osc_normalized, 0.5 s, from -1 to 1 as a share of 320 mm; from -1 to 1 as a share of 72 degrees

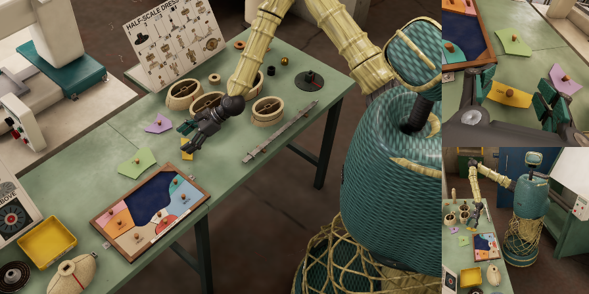R 746 -184 814, 72 28 -63, 37 -93 1, 80. Camera 385 977 2176, 13 -64 -76, -99 -17 -2

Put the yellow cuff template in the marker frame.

[-0.005, 0.012, -0.039, 0.011, 0.008, 0.010, 0.59]
